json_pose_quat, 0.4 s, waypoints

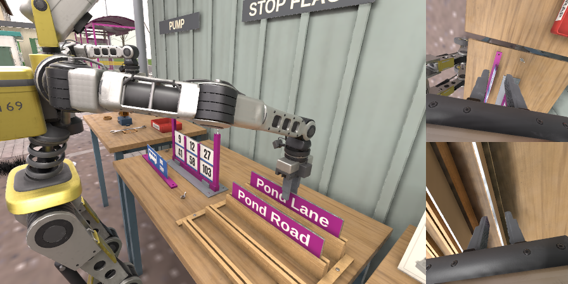R 537 -466 112, 0 0 -100, 100 -2 0, 30. L 357 307 302, 0 0 -100, 100 -2 0, 30. Base. Camera -18 -779 493, 58 73 -35, 79 -61 3
{"right": {"position": [0.537, -0.466, 0.112], "rotation": [0.001, 0.716, 0.698, 0.002], "gripper": 0.030}, "left": {"position": [0.357, 0.307, 0.302], "rotation": [0.000, 0.714, 0.700, 0.001], "gripper": 0.030}, "base": [0.000, 0.000, 0.000]}

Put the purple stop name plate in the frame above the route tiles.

{"right": {"position": [0.538, -0.466, 0.107], "rotation": [0.000, 0.712, 0.702, -0.001]}}
